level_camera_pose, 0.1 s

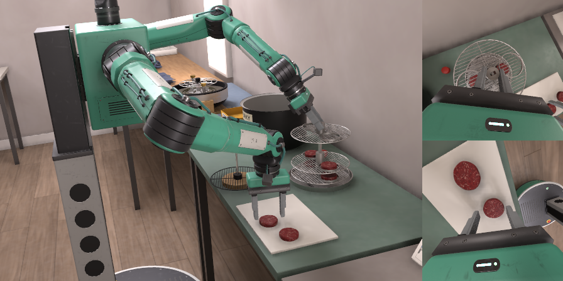R 111 640 1137, 0 100 -1, -100 0 -7, 62. L 311 485 1409, 55 82 -16, -29 0 -96, 27. Base. Camera 677, -3 34 94, 100 8 0
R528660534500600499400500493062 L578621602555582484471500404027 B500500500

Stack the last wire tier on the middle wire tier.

L578623602555582484471500404000
